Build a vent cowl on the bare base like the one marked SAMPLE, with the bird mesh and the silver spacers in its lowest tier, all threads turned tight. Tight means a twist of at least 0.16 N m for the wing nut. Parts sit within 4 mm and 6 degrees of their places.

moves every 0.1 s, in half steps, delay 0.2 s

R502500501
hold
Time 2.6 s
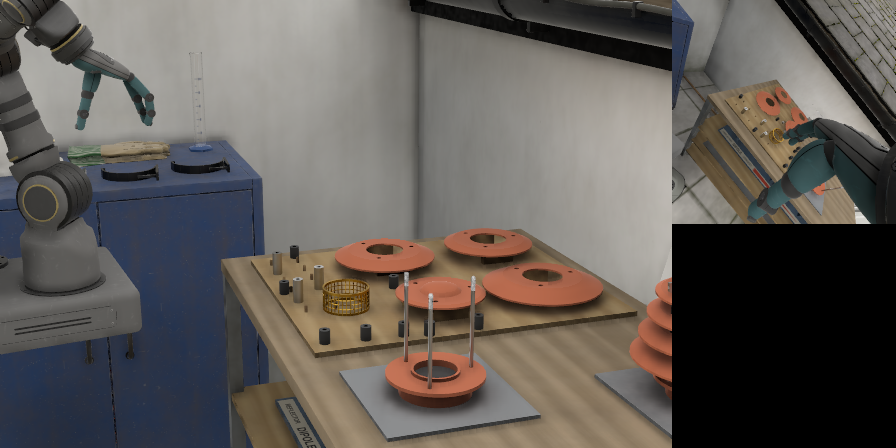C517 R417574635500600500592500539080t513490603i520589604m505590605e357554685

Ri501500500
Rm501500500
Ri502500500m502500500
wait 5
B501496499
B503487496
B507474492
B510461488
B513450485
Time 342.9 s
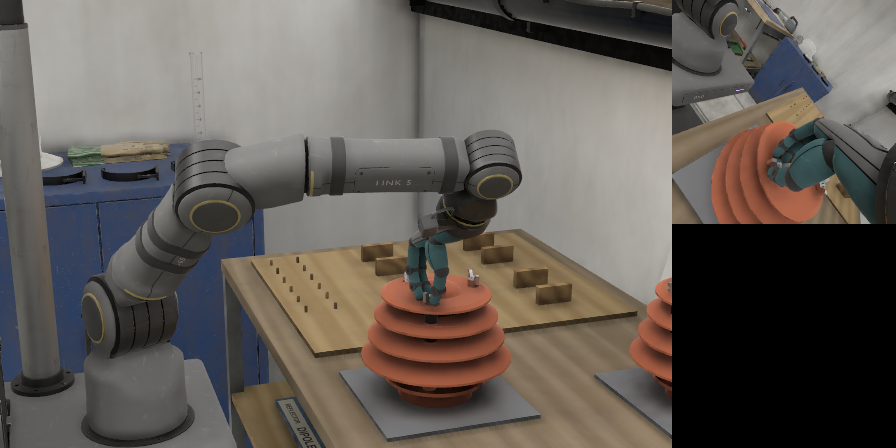C517 R529617560500600500463500593012t513528604i520552605m505552605e464573534

R502498507502642501500t501502500i501502501m500498500
R504502506500640500500t501501500
R506504502499636502500t502502499m499499499
R506506500498630499500t504503499i500501500m499499499
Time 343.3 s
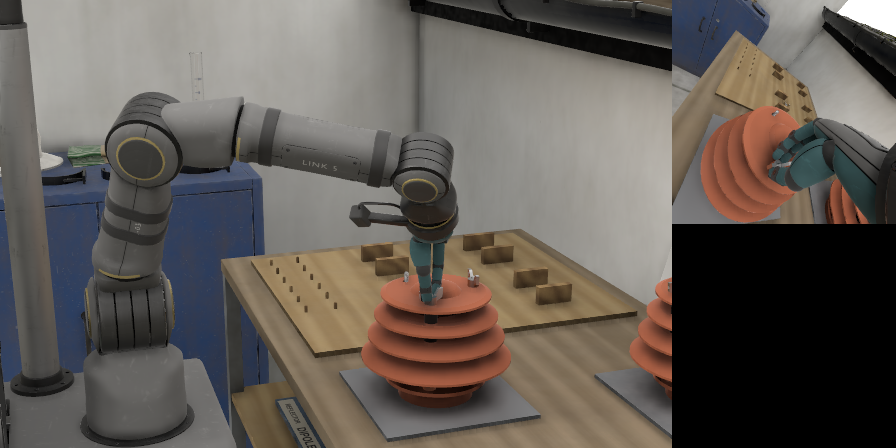C517 R529616560500600500536500593010t511528604i519549604m506552605e445561546

R507502498498622499500t505502500i500501500
R507500498499616497500t504501500i500502500m500499500e482556673
R506498500501610498500t504503500i500501500
R504498499499606497500e497578638
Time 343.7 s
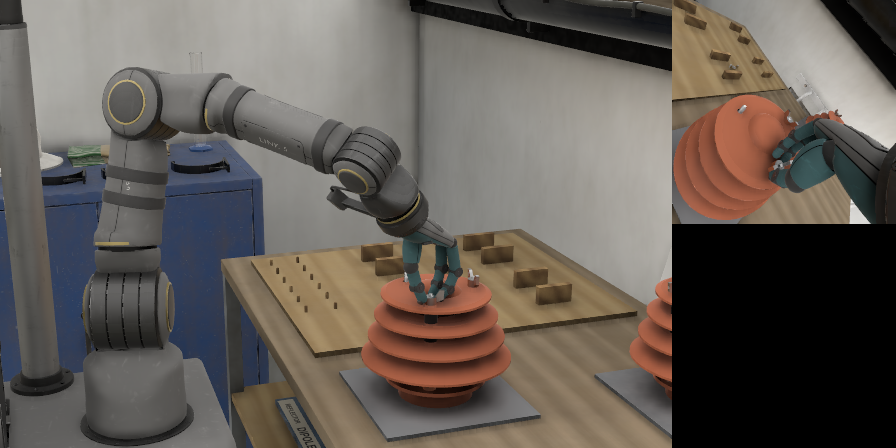C517 R529617561499600500588501547012t511527604i520551605m505553605e440559582

R504498499499604497500t504504499i500499500m499497499
R504500499498602499500e522598614
R505500497500600500500t504503499m499497499
R505500497500598500500e545604582
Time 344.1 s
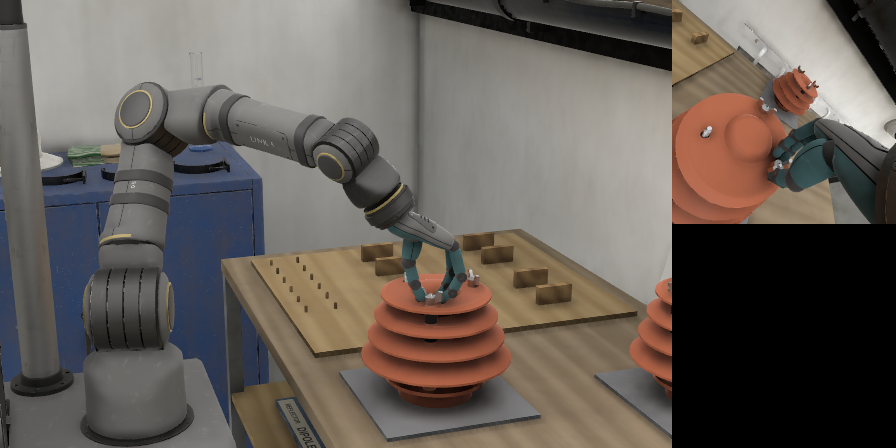C517 R530617561500600500600500491014t510526604i520552605m506554605e439570604

R503500497500594500500t504504499
R501500496499580502500t505506499
R501500496499560502500
R499500497499546502500t506507499i500499500m499496499
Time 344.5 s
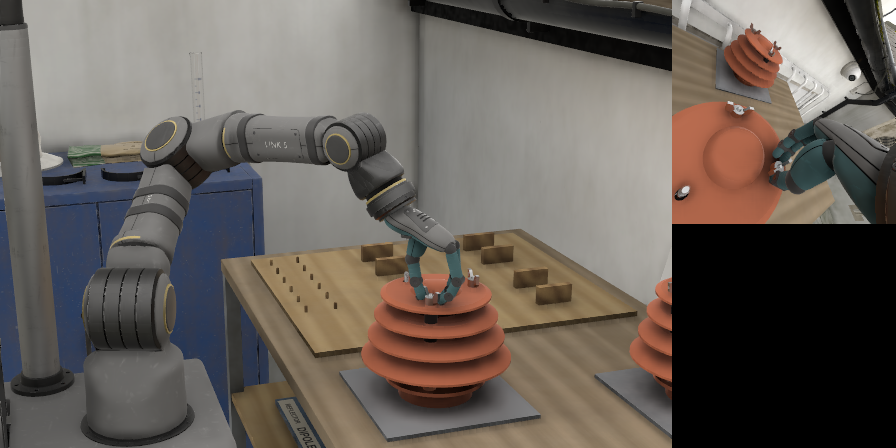C517 R530617561501600500582500442015t508525604i520551605m507554605e444585618

R499500497499536502500e526534511
R499500497499534502500
R499500497499534502500m498497499e520520504
R497500497499534502500t508506500i500501500
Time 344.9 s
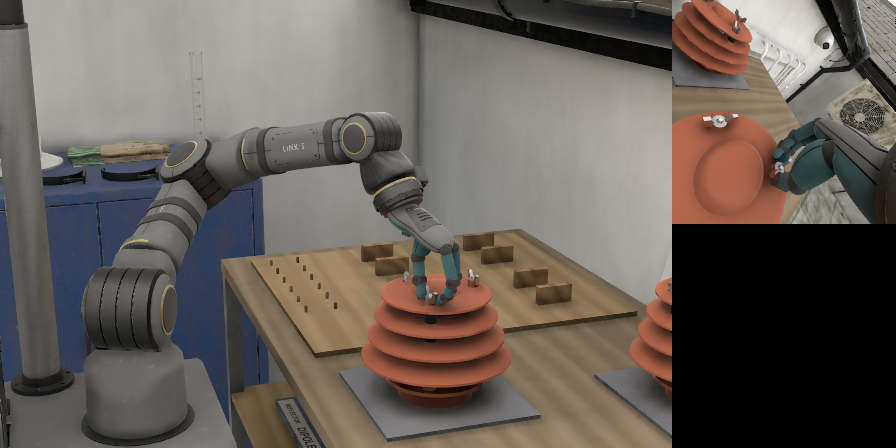C517 R531617560501600500559499420015t505525604i520550605m507553605e451594621

R497500497499534502500t508505500e509500497
R497500497501534503500m498498499
R496500499501534503500t509505500e509492492
R496500499501534503500t509504500i500501500m498498500
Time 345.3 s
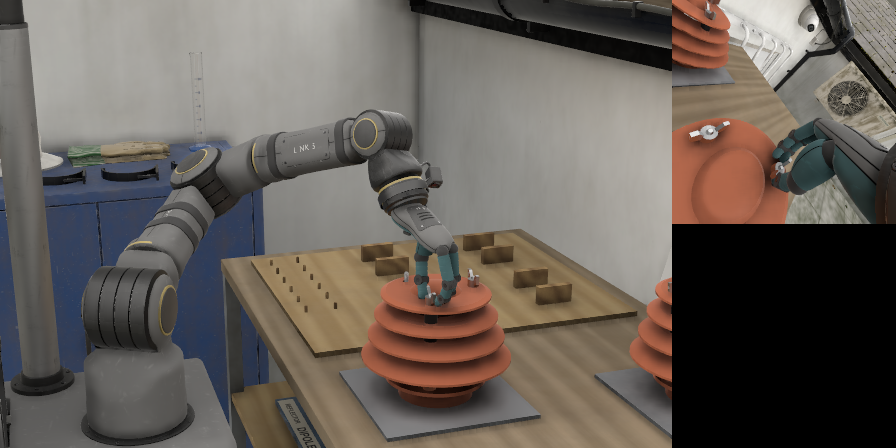C517 R531617560501600499546499411015t504524604i520551605m507553605e453596621

R501500498500498500500e500500500
hold
hold
hold
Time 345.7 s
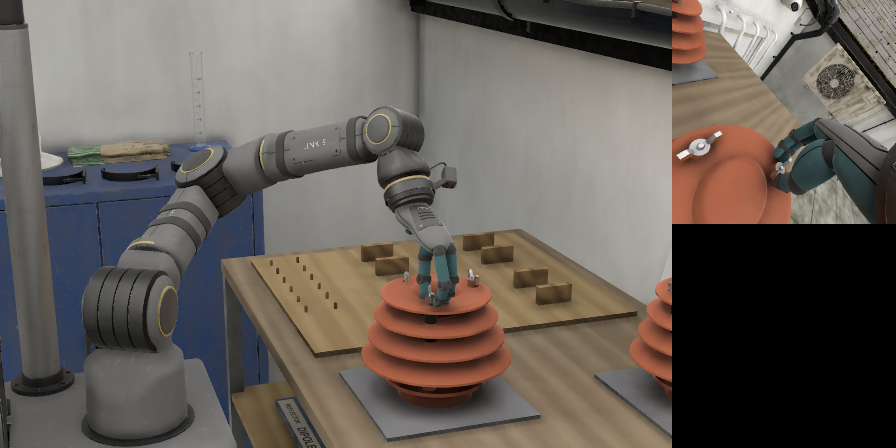C517 R531617560501600500533499405016t503524604i520552605m507553605e455595620

hold
R501500498500500500500t509507500i500499500
hold
hold
R501500498
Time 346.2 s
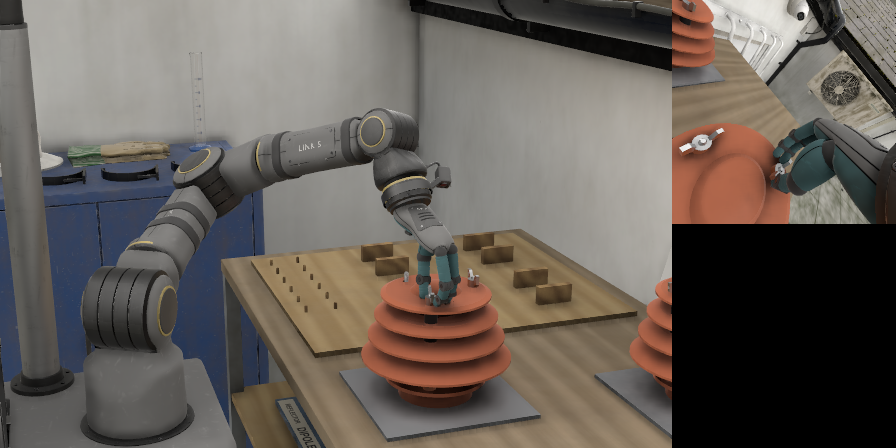C517 R531617560502600500539499408016t504523604i520552605m506552605e454595621

hold
R500500500499494504500t509506499i500501500
R498500499499484504500t509501500i500505500m499505500
R497500501499472504500t508496500i500510500m500509500
R497498501501466503500t508494500i500510500m500511500
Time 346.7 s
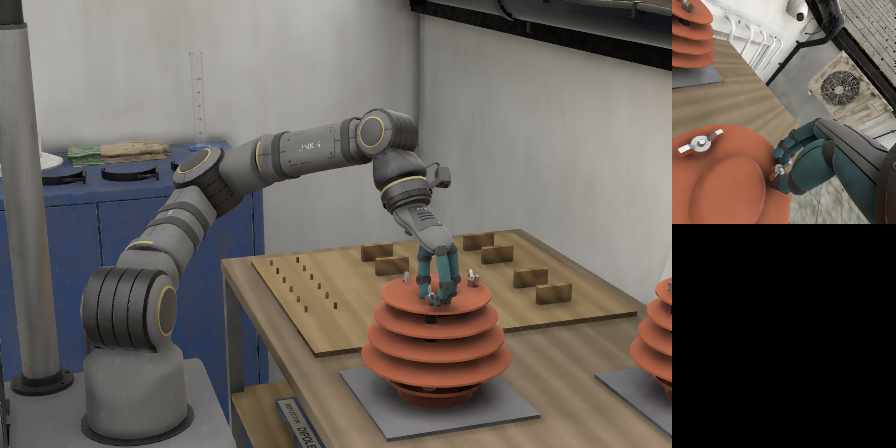C517 R531617560502600500541499409018t504522604i520552605m506552605e453595621

R501486504501468503500t507495500m500508500
R503466505t506496500m500504500
R494438500t506498500e495476488
R480412496500496500500e494474485
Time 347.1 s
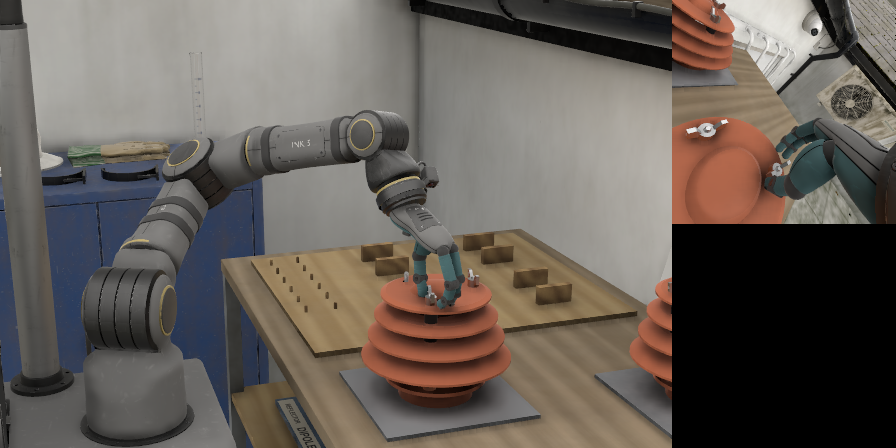C517 R531616560501600500554500416033t511516604i520562605m506562605e450592620

R469406492t501500500e490474486
R465422493t498501500e487478489
R471448493
R482472496t498501500
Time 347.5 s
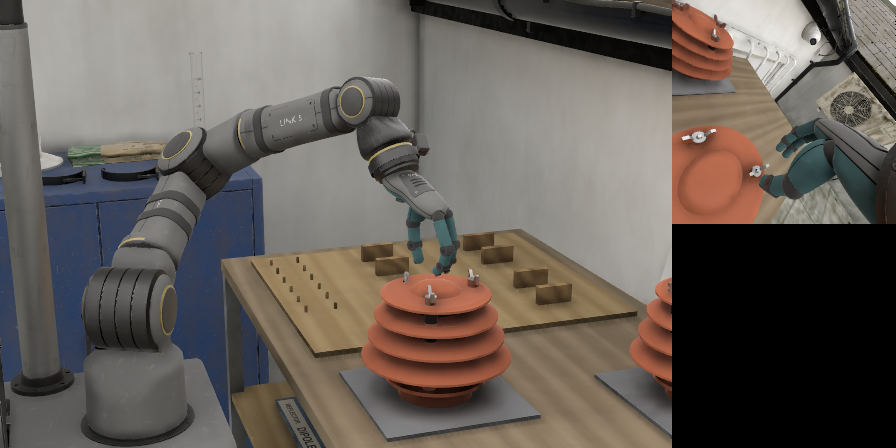C517 R528604559502600500556500417035t515515604i520562605m506563605e449587618

hold
hold
hold
hold
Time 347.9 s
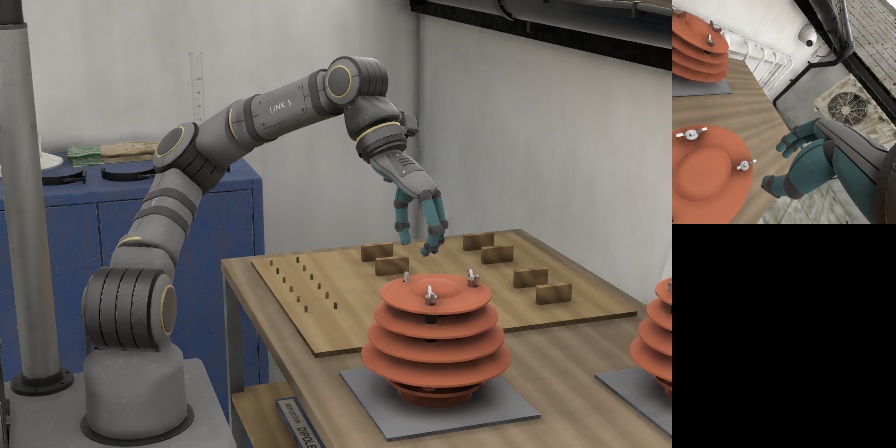C517 R525599559501600500556500417034t513516604i520562605m506563605e448586617

hold
hold
R501500496
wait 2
R501500498500498500500
R502492507500494500500
R505480518501488498500
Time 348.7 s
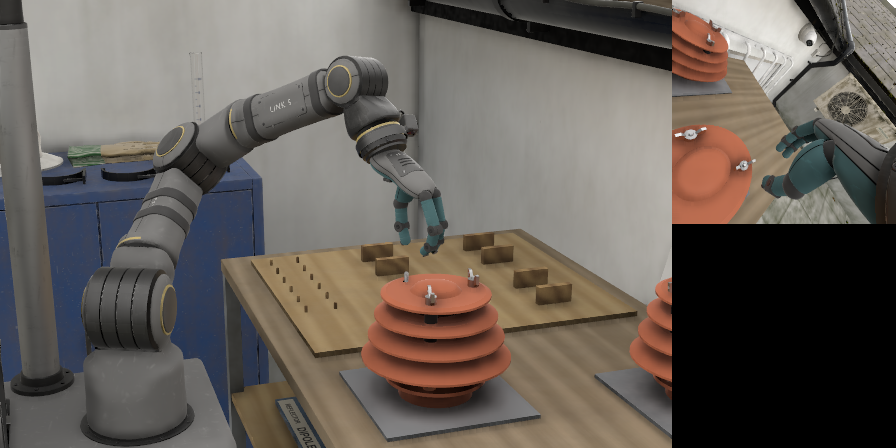C517 R525599559501600500556500417034t513516604i520562605m506563605e448585617

R505462535501478496500e470476490
R504444552502468492500e456464481
R501426568503456490500e440452472
R496410578506446489500e431444459
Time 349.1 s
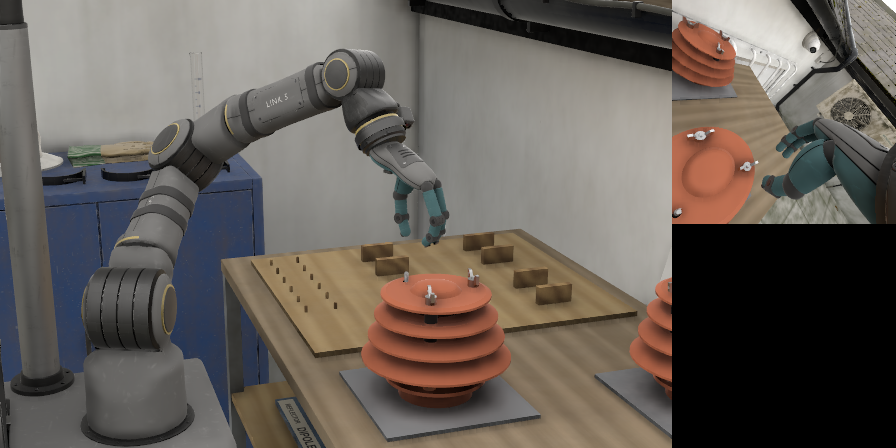C517 R525596562502600501562499421034t513516604i520562605m506563605e446584617

R492394584506438487500e426436444
R485384584507432483500e425430425
R481378578508428482500e429428408
R480376567508424482500e441430390
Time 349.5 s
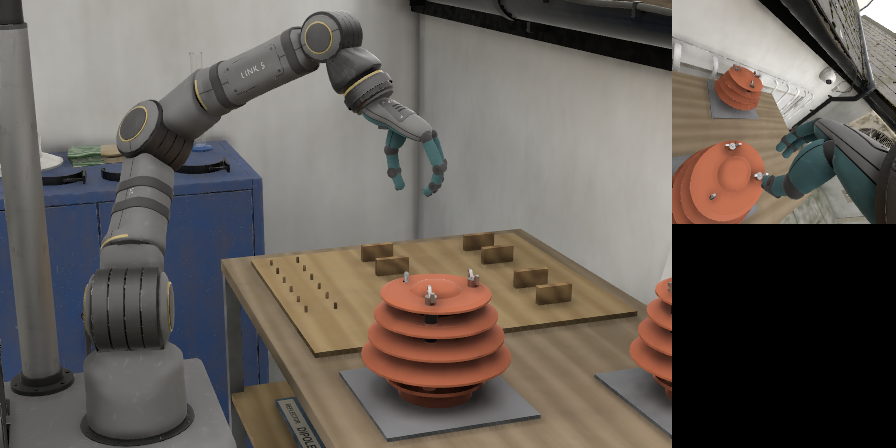C517 R525582574508600504581496442034t513516604i520562605m506563605e436576611

R485380554510422482500e460432376
R493390540510420482500e483438366
R508408528511422485500e510446360
R529430522511424487500e538458363
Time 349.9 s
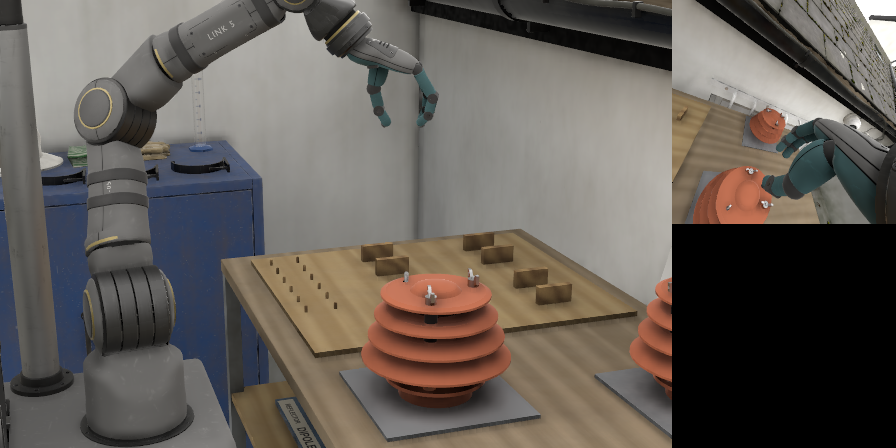C517 R522563585514598513597489479034t513516604i520562605m506563605e426565596

R550458522508426490500e569472373
R572486532504428493500e596486392
R588516547501430496500e617502418
R597546569499434497500
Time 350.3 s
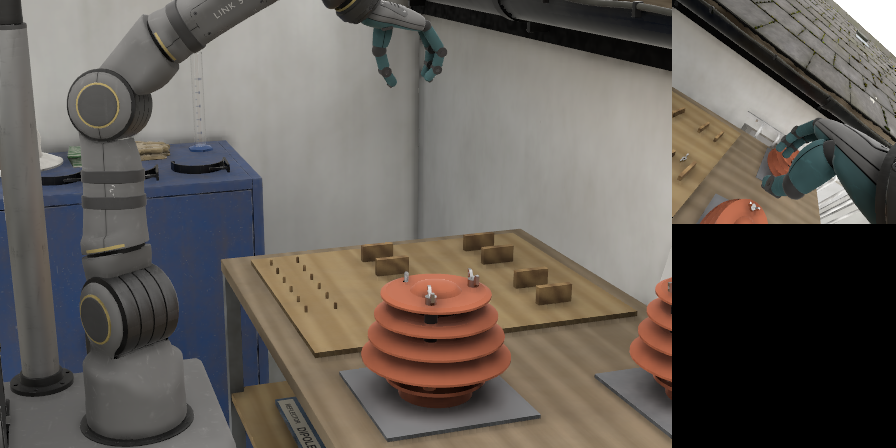C517 R525551589514596523597482518034t513516604i520562605m506563605e429558575

R600572593494436500500
R594594617487440500500e632540507
R583608634485442499500e626550533
R566620648481446500500e610556555
